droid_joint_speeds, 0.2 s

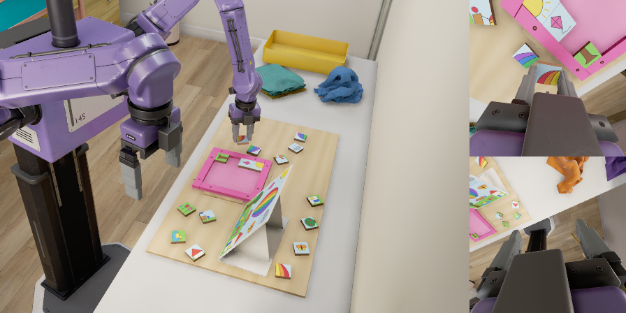R joints 140 36 59 74 -7 -128 77, 530 -246 1254, 0 0 -100, 0 -100 0, 94. L joints 150 27 -22 126 -30 -22 -36, 352 407 879, -1 1 -100, -68 -73 0, 38. Torso joints 776. Base. Camera 936 -708 1781, -38 69 -62, 85 52 7

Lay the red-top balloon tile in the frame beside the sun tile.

[0.00, -0.01, 0.00, -0.01, 0.00, 0.00, 0.00, 0.00, -0.45, -0.50, 0.45, -0.37, 1.00, -0.11, 1.27, 0.71, 0.000, 0.000, 0.000, 0.00]
